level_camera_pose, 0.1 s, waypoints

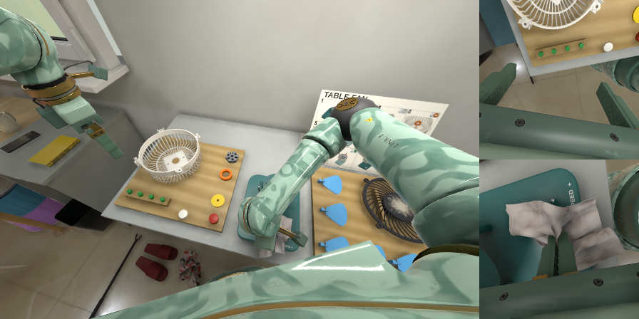R 104 540 124, 29 95 6, -23 13 -96, 2. L -336 288 277, 0 100 -1, 78 0 -62, 110. Base. Camera 1367, 0 79 61, 100 0 0
R526635281529595506477513404002 L416572319500600499578500438110 B500500500

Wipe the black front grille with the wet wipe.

R526636281530595506477513404000 L416572320499600500578501438110
